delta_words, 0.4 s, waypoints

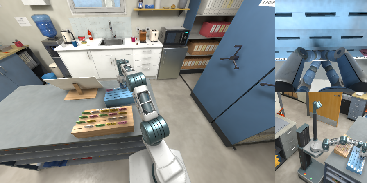R -140 615 704, -5 99 12, -84 -11 53, 3, tips 0 -11 157, 11 0 157, 0 11 157, -11 0 157. Base. Camera 703, 0 70 71, 100 0 0

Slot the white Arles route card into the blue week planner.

R down 13 tipaway 0 close 3t500509495i486500492m500484491r514500492 B500500500
